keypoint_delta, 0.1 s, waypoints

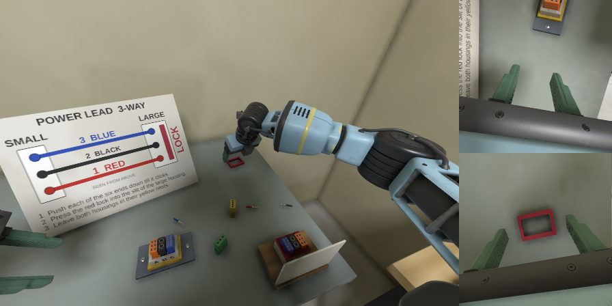R 27 379 509, -19 90 40, 89 -1 45, 86. L -301 303 117, 34 89 32, 33 20 -92, 46. Base. Camera 423, 0 59 81, 100 0 0

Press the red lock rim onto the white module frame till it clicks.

R497523505500501500499500502 L500500502500499496500501496 B500500500
